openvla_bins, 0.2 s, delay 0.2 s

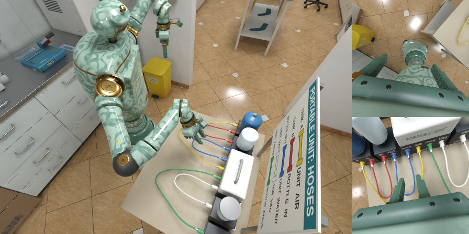R 123 104 810, 50 66 56, -43 75 -50, 28. L -56 -386 971, 4 58 81, -1 81 -58, 110. Base. Camera 898, -4 -58 -81

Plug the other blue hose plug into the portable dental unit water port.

done
